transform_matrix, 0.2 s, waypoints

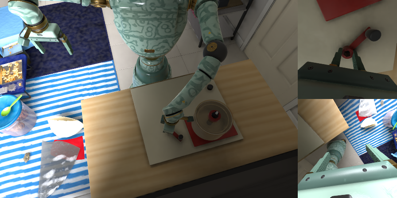R 405 -354 374, 0 0 -100, 0 -100 0, 110. L 587 132 34, -1 -2 -100, 98 -19 -1, 31. Base. Camera 888 82 940, -45 -6 -89, -8 100 -3
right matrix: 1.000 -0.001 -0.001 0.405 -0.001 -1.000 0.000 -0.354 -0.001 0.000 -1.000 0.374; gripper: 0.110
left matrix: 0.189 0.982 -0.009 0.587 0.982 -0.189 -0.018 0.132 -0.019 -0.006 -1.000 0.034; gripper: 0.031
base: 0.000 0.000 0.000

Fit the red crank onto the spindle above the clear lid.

left matrix: 0.412 0.911 -0.006 0.588 0.911 -0.412 -0.010 0.143 -0.012 -0.001 -1.000 0.103; gripper: 0.023
base: 0.000 0.000 -0.001
